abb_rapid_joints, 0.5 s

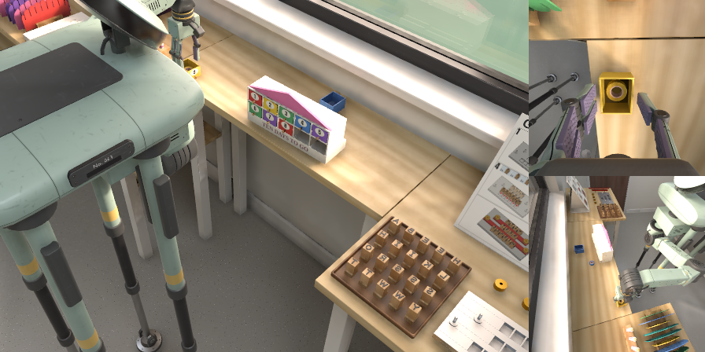R joints -97 104 77 97 74 100 87, 574 359 956, 0 0 -100, 100 -1 0, 60. Torso joints 610. Base. Camera -265 -789 1862, 51 48 -71, 70 -71 2
MoveAbsJ [-96.7,104.4,77.0,97.4,73.9,100.4,87.0], vmax, fine, tool0;
g_MoveTo 59.6;
Set_torso [610.3];
Set_base [0.0,0.0,0.0];

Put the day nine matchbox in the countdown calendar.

MoveAbsJ [-97.2,105.8,78.2,105.0,78.0,98.0,81.1], vmax, fine, tool0;
g_MoveTo 61.9;
Set_base [0.0,0.1,0.0];
